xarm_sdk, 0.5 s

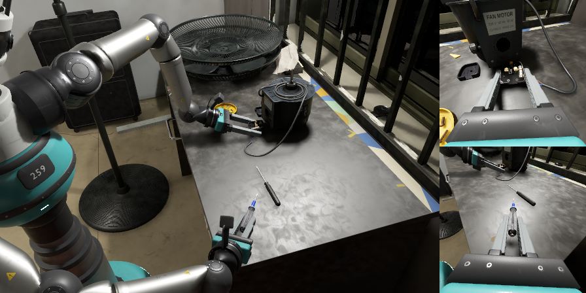R 396 253 12, -15 91 -37, 99 17 0, 17. L 258 602 14, 82 46 -34, 50 -87 2, 49. Camera 635 -219 698, -41 65 -64, 87 50 -6
right.set_servo_cartesian([396.0, 252.5, 12.4, 179.9, -68.1, 99.7])
right.set_gripper_position(185)
left.set_servo_cartesian([258.3, 602.2, 13.7, 177.0, -70.2, 32.8])
left.set_gripper_position(520)

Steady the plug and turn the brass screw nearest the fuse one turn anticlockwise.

right.set_servo_cartesian([396.0, 252.5, 11.4, 180.0, -68.1, 99.6])
right.set_gripper_position(387)
left.set_servo_cartesian([258.4, 602.4, 12.8, 177.0, -70.2, 32.8])
left.set_gripper_position(745)
